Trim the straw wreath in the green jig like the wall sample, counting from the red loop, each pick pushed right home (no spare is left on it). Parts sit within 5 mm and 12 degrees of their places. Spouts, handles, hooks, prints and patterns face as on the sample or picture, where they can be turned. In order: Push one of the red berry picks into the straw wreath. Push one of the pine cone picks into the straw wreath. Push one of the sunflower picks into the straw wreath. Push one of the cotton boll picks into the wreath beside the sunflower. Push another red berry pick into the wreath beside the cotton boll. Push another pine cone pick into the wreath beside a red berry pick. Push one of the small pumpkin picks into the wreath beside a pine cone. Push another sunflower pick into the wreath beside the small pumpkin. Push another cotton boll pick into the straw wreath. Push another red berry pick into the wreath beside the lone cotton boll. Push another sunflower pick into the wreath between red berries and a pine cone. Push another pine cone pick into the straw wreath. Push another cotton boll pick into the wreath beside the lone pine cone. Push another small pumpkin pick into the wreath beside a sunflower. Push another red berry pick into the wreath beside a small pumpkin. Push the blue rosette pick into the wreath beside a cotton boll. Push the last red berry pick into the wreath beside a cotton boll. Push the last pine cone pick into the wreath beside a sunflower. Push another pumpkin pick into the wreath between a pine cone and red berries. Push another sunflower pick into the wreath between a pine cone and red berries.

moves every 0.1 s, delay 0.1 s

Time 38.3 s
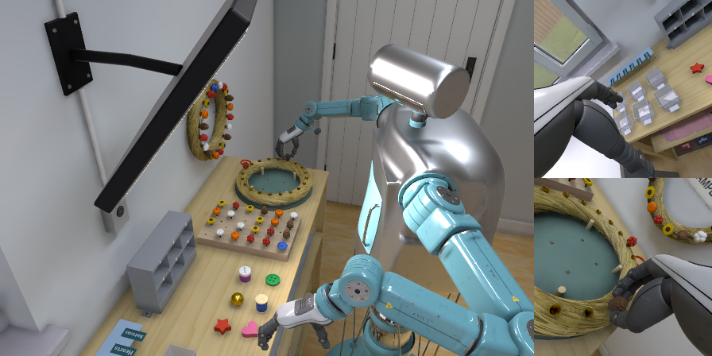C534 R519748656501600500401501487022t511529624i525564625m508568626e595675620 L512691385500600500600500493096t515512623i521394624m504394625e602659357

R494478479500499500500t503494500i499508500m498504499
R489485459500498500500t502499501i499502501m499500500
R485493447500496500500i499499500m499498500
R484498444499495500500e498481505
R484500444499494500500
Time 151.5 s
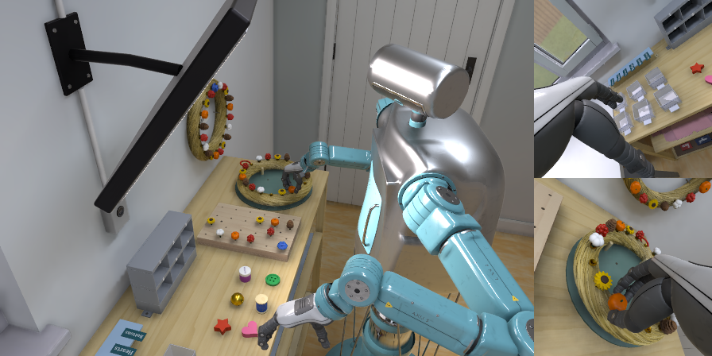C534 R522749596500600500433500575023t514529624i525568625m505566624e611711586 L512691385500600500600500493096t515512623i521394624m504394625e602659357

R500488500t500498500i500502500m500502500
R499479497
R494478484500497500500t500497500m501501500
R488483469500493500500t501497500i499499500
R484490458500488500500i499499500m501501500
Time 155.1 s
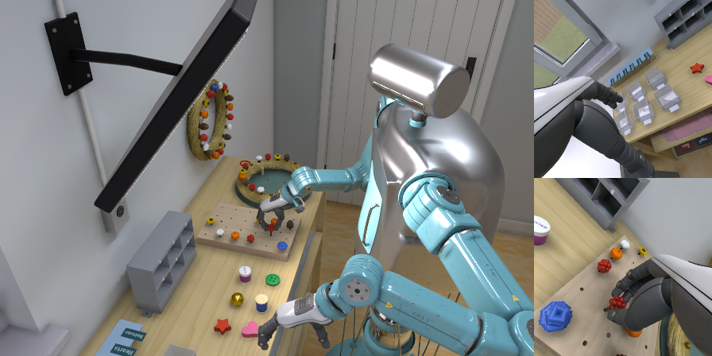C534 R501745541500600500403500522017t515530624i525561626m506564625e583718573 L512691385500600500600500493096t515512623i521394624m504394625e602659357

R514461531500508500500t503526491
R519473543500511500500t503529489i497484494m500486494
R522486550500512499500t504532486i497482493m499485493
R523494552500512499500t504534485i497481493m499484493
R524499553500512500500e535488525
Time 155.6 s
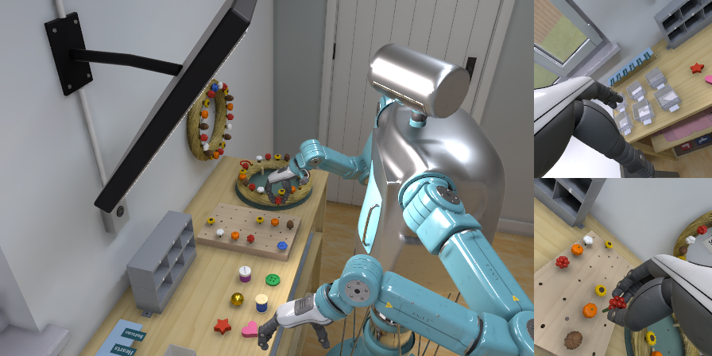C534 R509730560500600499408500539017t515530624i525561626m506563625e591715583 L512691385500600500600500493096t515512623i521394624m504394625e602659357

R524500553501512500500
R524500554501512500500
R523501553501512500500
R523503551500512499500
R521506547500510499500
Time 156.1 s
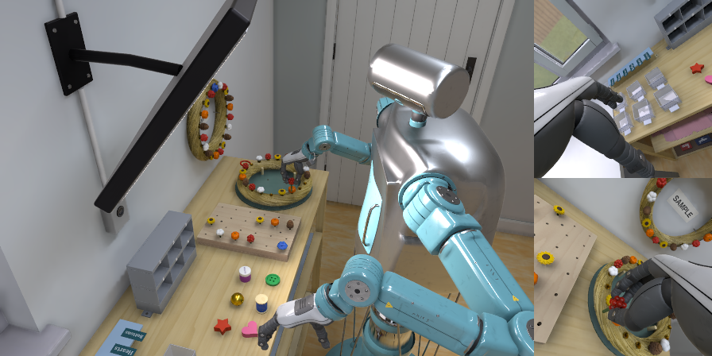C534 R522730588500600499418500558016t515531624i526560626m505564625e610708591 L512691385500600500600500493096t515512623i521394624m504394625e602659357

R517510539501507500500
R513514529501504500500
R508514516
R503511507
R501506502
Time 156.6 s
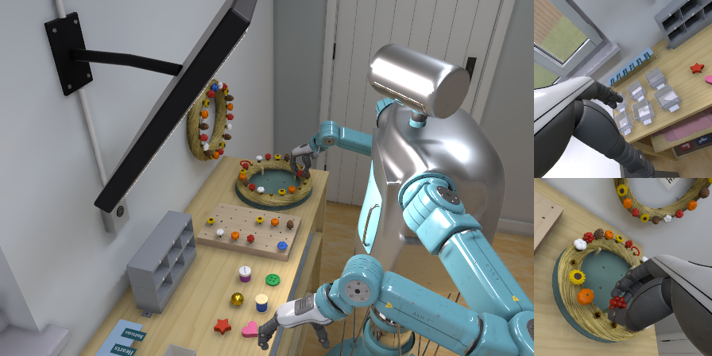C534 R529736603500600499424501565016t515531624i526560626m505564625e619705590 L512691385500600500600500493096t515512623i521394624m504394625e602659357

hold
hold
hold
R498503499
R497507498
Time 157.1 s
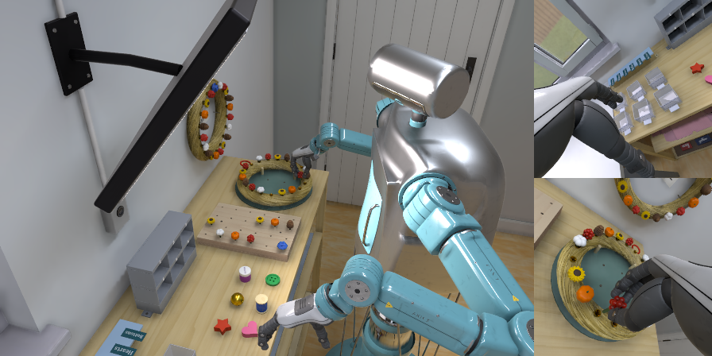C534 R529737604500600500424501565016t514531624i526560626m505564625e619705590 L512691385500600500600500493096t515512623i521394624m504394625e602659357

R498511498t505533486i494482492m500483492
R500513499
R502514500
R502514499
R502515499
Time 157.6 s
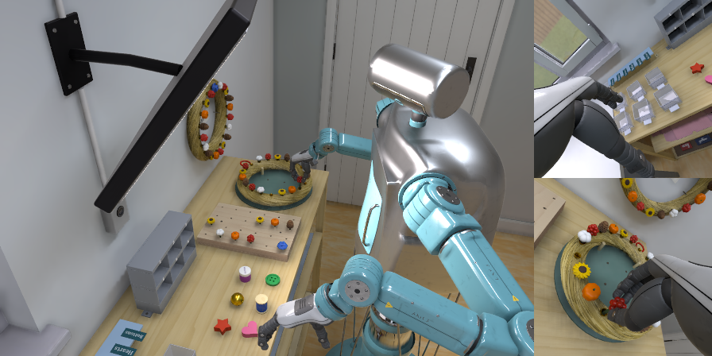C534 R529743603500600500424500565017t515530624i522561626m506563625e620707588 L512691385500600500600500493096t515512623i521394624m504394625e602659357

R503516500e505500497
R503514500e504499498
R503513500e503500497
R502513500e502502496
R502514500e502502496
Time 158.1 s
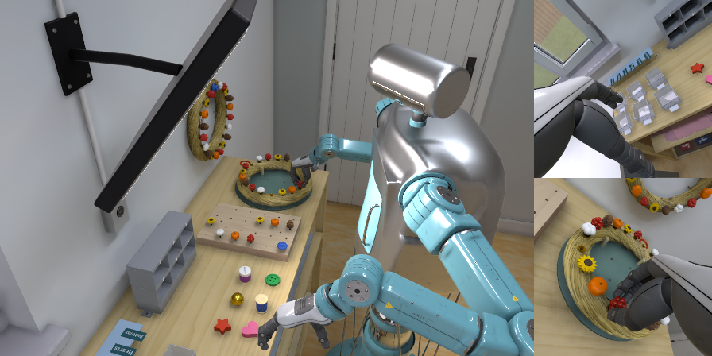C534 R529748603500600500424500564017t515530624i522561626m506563625e621707586 L512691385500600500600500493096t515512623i521394624m504394625e602659357

R502515499e502502496
R503518500t504534485i498482493m500485493
R504519500
R504518500
hold
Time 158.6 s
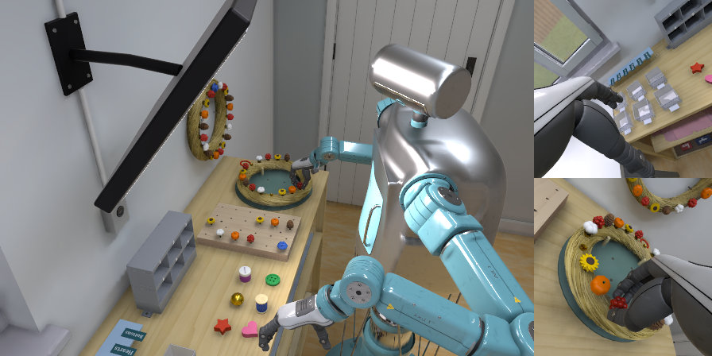C534 R529749603498600501423498564016t515530624i523561625m506563624e621707586 L512691385500600500600500493096t515512623i521394624m504394625e602659357

hold
R501510500t502518494i499491497m500492497
R500503500t500501500i500499500m500499500
R499502500t500499500i500501500m500501500
R500501500t500499500i499502500m500502500
R500500499t500499500i499502500m500502500
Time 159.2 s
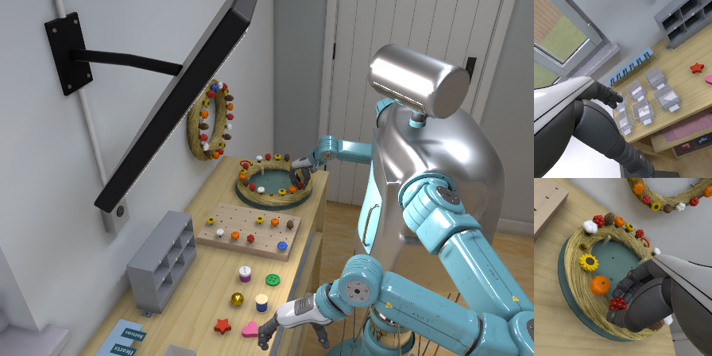C534 R529749603500600500424500565021t515527624i524562625m505564624e620707586 L512691385500600500600500493096t515512623i521394624m504394625e602659357

R500497500t500499500i500503500m500502500
R499487499t500493500i500510500m500509501
R499476495t500494500m501510501
R495474479500497500500t500496500i500506500m501506501
R491479461500493500500i501501500m501500501
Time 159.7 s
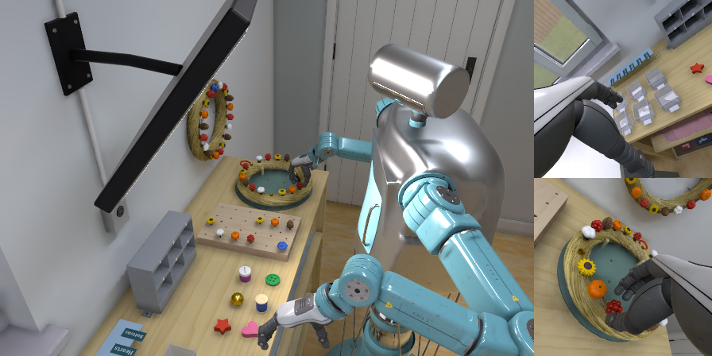C534 R528741599500600500423501563037t515521624i523572626m506574625e619707588 L512691385500600500600500493096t515512623i521394624m504394625e602659357

R488488449500488500500m500498500
R487496445500484500500e484507498
R487500444500482500500
R487500444500482500500
R486500443499483500500
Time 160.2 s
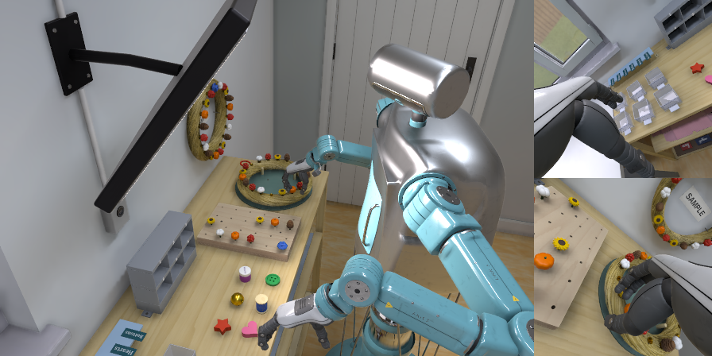C534 R522738574500600500410500543036t515521624i524572626m506572625e609712585 L512691385500600500600500493096t515512623i521394624m504394625e602659357

R486500443499483500500
R487500444499482500500
R487500444500482500500
R487501444500482500500
R487504445499483500500
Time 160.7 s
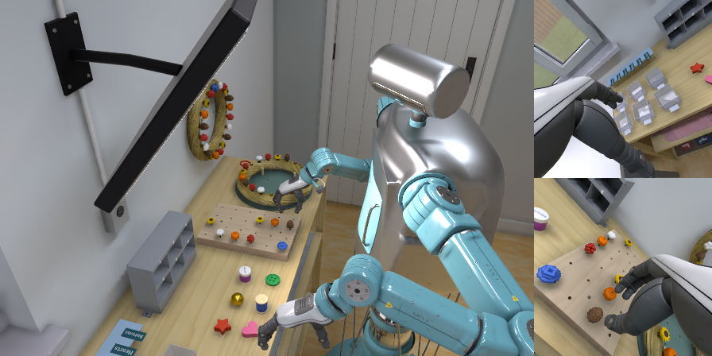C534 R515738544500600501401500513036t515521624i524572626m506572625e595718576 L512691385500600500600500493096t515512623i521394624m504394625e602659357

R488512450499486500500
R490521458499490500500
R494528474
R497529489
R500523497e506500503
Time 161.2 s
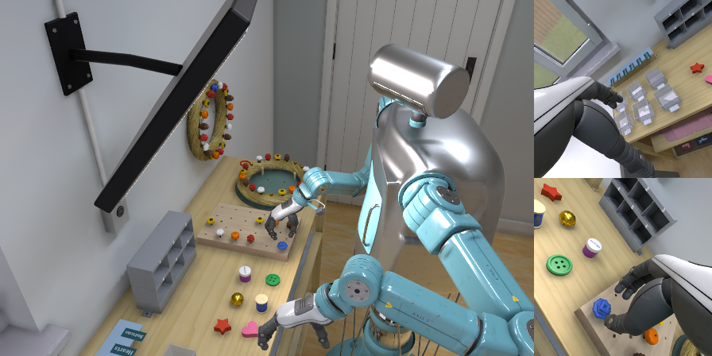C534 R510748524501600500400501494036t515521624i524572626m506572625e590721567 L512691385500600500600500493096t515512623i521394624m504394625e602659357

R500515500
R500507500
hold
hold
hold
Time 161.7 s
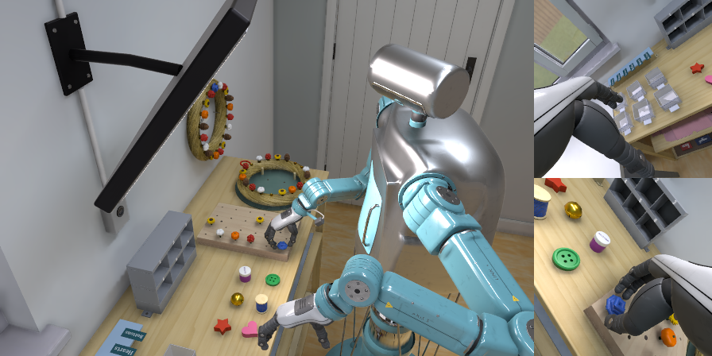C534 R510753523500600500400500494036t515521624i524572626m506572625e591720568 L512691385500600500600500493096t515512623i521394624m504394625e602659357

R500500501t500503500i500497500m500498500
R501500501500499500500t500505500i500494500m500495500
Rt500505500
Rt500505500i500494500m500495500
Rt500501500i500494500m500495500
Ri500498500m501500500
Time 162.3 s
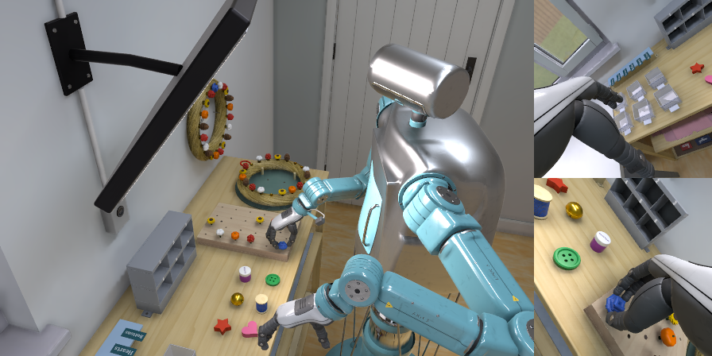C534 R510753523500600500400500494026t515525625i524566626m506567625e591720569 L512691385500600500600500493096t515512623i521394624m504394625e602659357

Rt501514497i499494498m500496498
Rt503527491i498488496m499490496
R500500500t504535485i497483493m499485493
R500497500t504533486
R500487500t504533486i497481493m500483493
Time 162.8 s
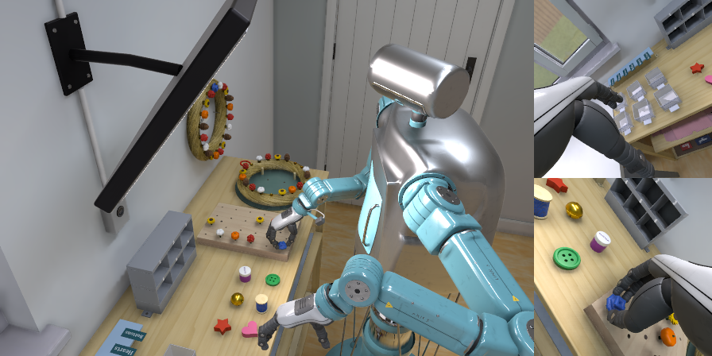C534 R510753523500600500400500494022t515529624i525565625m506566625e591720569 L512691385500600500600500493096t515512623i521394624m504394625e602659357

R499475501t504532487
R498462506500501500500
R496456514500502500500
R493464530500504500500
R490477545500505500500
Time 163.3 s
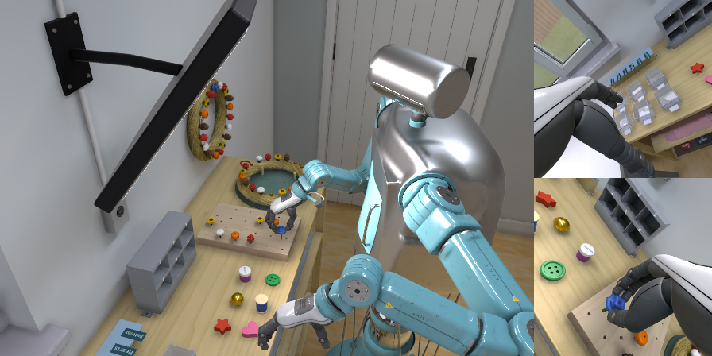C534 R508735530500600499400500497021t514529624i526565625m507566625e585720570 L512691385500600500600500493096t515512623i521394624m504394625e602659357

R488489553501506500500
R486496555501507500500
R486500555500507500500t505533486
R487501556500507500500
R487500556500507500500
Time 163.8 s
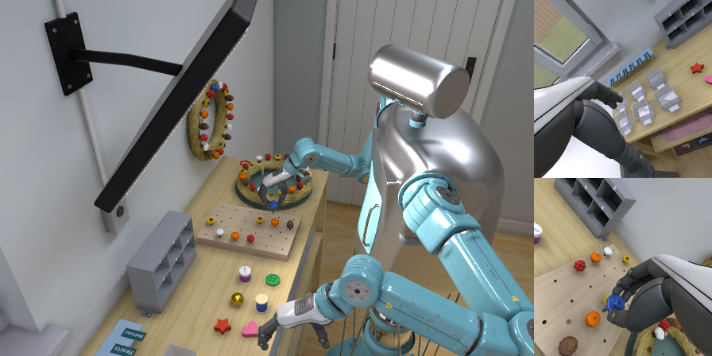C534 R502732558500600499400500508021t515529624i526565625m507566625e586715584 L512691385500600500600500493096t515512623i521394624m504394625e602659357

R487500556501507500500
R486500555501507500500
R486500555501507500500
R487500555500507500500t506533486m498483493
R487500555500506501500
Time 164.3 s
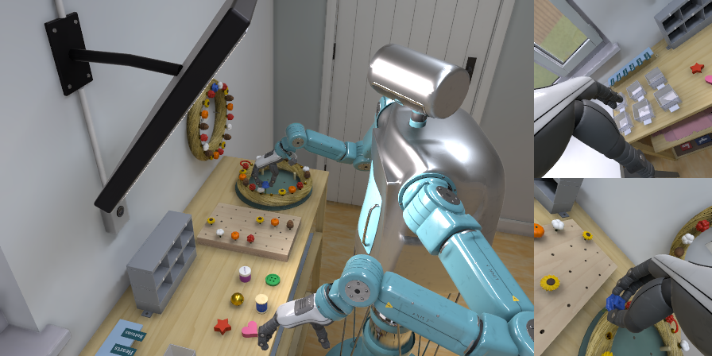C534 R495732587501600500402501521021t515529624i526565625m507566625e586709593 L512691385500600500600500493096t515512623i521394624m504394625e602659357

R487500555500507501500
R487500556501507500500
R486500556501507500500
R486500555501507500500
R487500555500507500500
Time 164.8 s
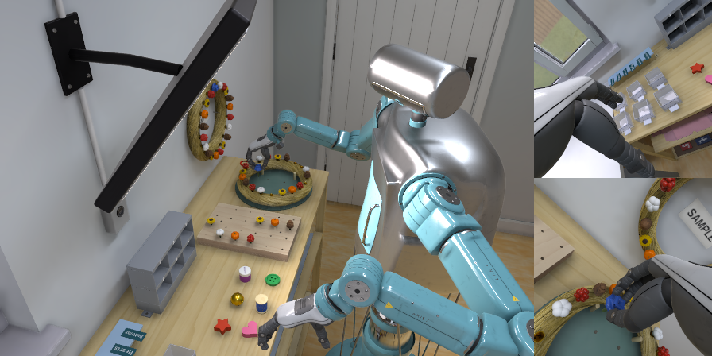C534 R488733617500600500405501533021t516529624i525565625m506565625e580702600 L512691385500600500600500493096t515512623i521394624m504394625e602659357

R487500555500506501500
R488500553501505501500
R489502548501505500500
R490506540
R492510530
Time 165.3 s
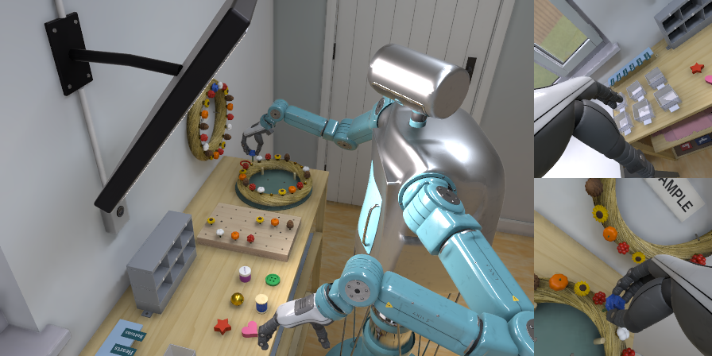C534 R482734643500600499409501541021t516529624i525565625m506565625e569694605 L512691385500600500600500493096t515512623i521394624m504394625e602659357

R496511517
R498510508
R499506502i495481493m500485493
hold
hold
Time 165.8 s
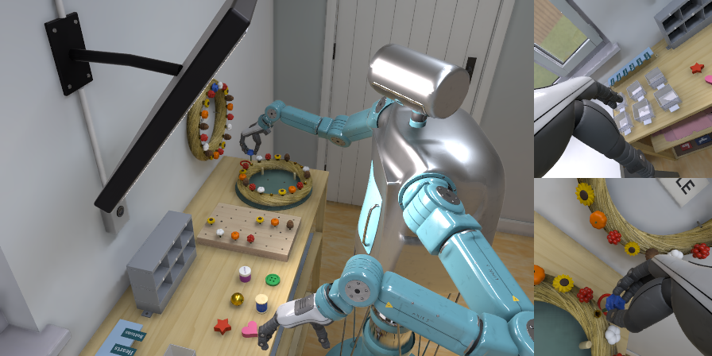C534 R480737648500600500409500541022t516528624i523565625m506565624e566692605 L512691385500600500600500493096t515512623i521394624m504394625e602659357

R501504499
R502507498
R502511498
R501512499
R501515499
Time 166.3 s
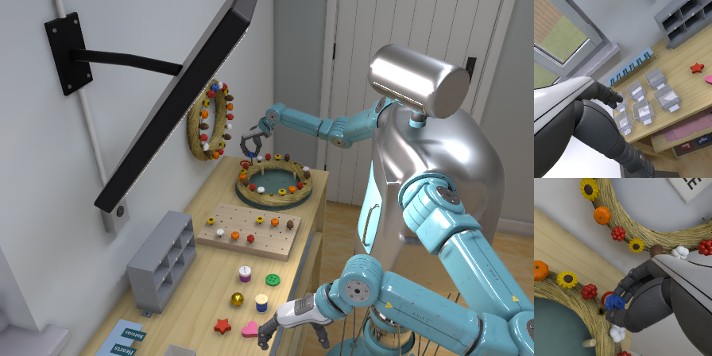C534 R481741647500600500409500541022t517528624i523565625m506565624e566693604 L512691385500600500600500493096t515512623i521394624m504394625e602659357

R502516499
R503517499
R504522499
R503525499t502534486i498481494m500486495
R504527499
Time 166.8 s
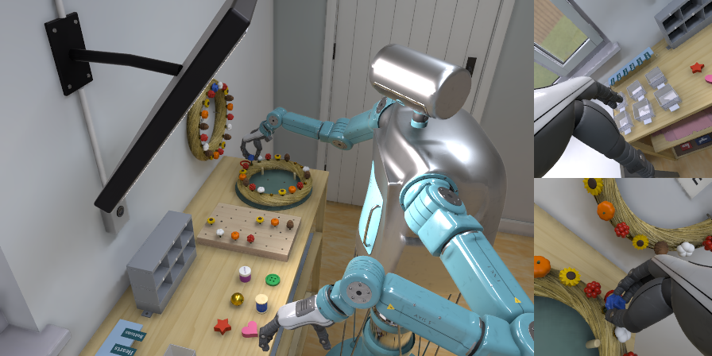C534 R481744647498600501409498541022t517528624i523565625m506564624e566694603 L512691384500600500600500493096t515512623i521394624m504394625e602659357

R504528499
R503529498
R504530498
R504529497
R505525497
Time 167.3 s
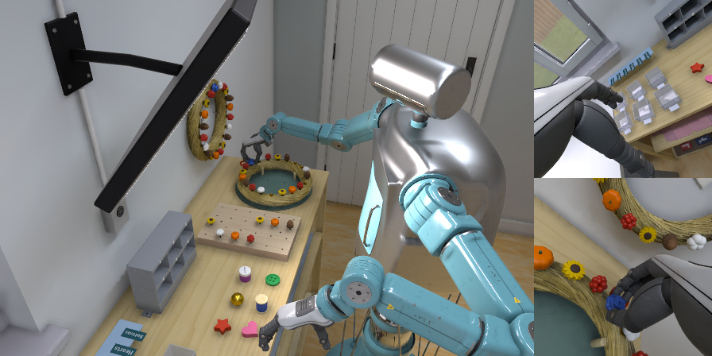C534 R481750647498600501409498541022t516528624i525565625m507565624e565695602 L512691385500600500600500493096t515512623i521394624m504394625e602659357

hold
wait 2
R502512499t502526491i497486496m499489496
R500504500t500509498i499495499m500496499
R500502500499500498500t500499500i500501500m501500500
R500501500t500499500i500501500m501501500
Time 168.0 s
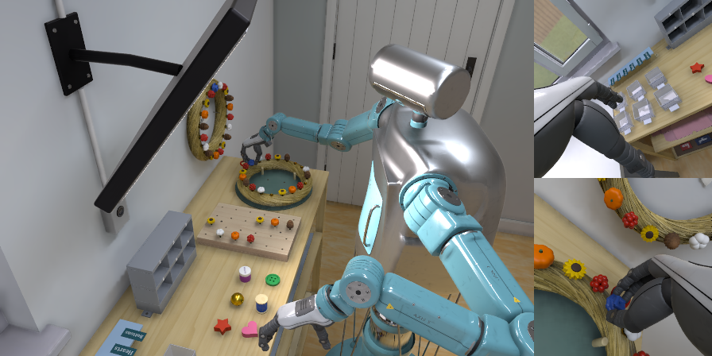C534 R481749647499600500409499541023t516527624i525565626m506565624e565695602 L512691385500600500600500493096t515512623i521394624m504394625e602659357

R501501499t500499500i500502500m500502500
R501498499t500498500i500502500m500502500
R500488499t500495500i500505500m500505500
R500477496i499505499m500506500
R500473479500497500500t499498500i499503500
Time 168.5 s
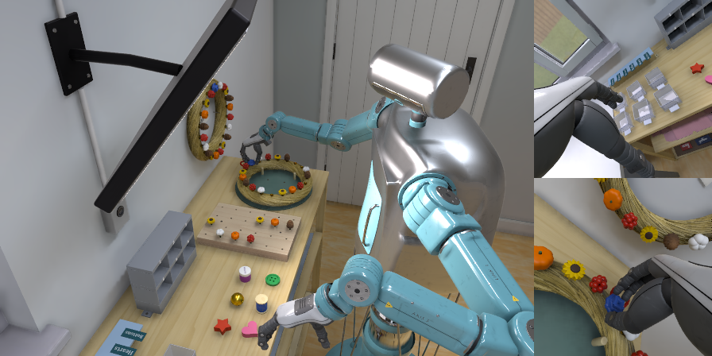C534 R481746647500600500409500541032t516523624i525570626m507570625e566694603 L512691385500600500600500493096t515512623i521394624m504394625e602659357

R501477461500494500500i499500500m500500501
R502486449500489500500
R502495444500484500500
R501500442499481500500
R501501442499480500500
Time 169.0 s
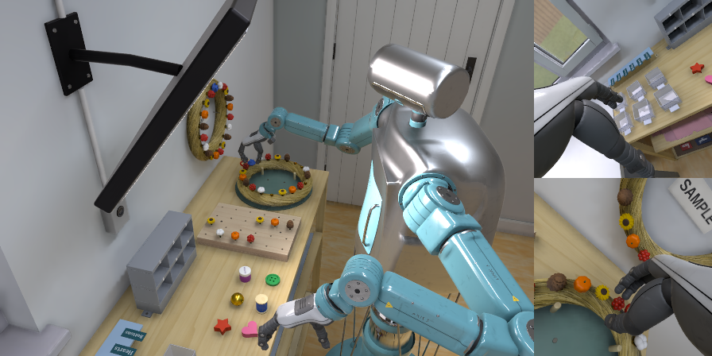C534 R482738624500600501403499524034t515522624i524571626m507572626e575700601 L512691385500600500600500493096t515512623i521394624m504394625e602659357

R501501442499480499500
R501501442499480499500
R501500442499480500500
R501500443500481500500
R501501444500481500500
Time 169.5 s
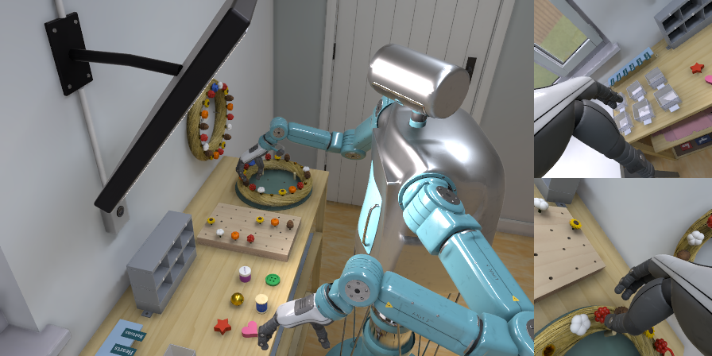C534 R482738594500600500401500488034t515522624i524571626m507571626e576704598 L512691385500600500600500493096t515512623i521394624m504394625e602659357

R501501443499481500500
R501500443499480500500
R501500443500480500500
R502500443500481500500
R502500443499481500500
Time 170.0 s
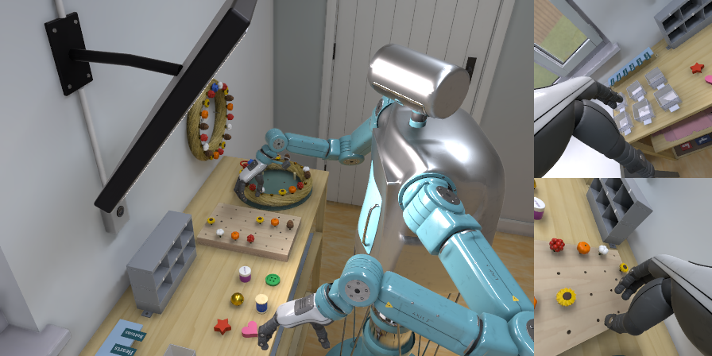C534 R483738564500600501411500454034t515522624i524571626m507571626e570706592 L512691385500600500600500493096t515512623i521394624m504394625e602659357

R501501443499481500500e482506479
R501504444500482499500e482506476
R501512450500486500500
R501521458499491500500
R501528474499496500500
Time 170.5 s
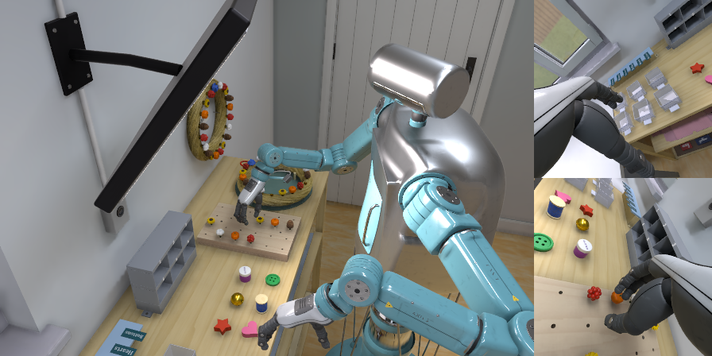C534 R483741536500600501428500430034t515522624i524571626m507571626e563710580 L512691385500600500600500493096t515512623i521394624m504394625e602659357

R500529489
R500523497
R500515500
R500507500
hold
